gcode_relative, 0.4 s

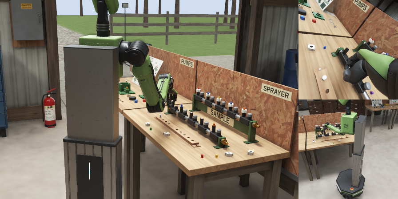R 593 -261 107, -1 0 -100, 94 -33 -1, 16, tips 15 32 124, 24 62 125, 6 64 125, -10 43 56. Base. Camera -1573 -587 743, 94 20 -27, 21 -98 2

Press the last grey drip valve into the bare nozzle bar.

G91 G1 X57.1 Y-31.5 Z7.9 A-0.2 B-0.3 C-2.6 S1.4
M100 (index) -0.8 -1.0 0.1
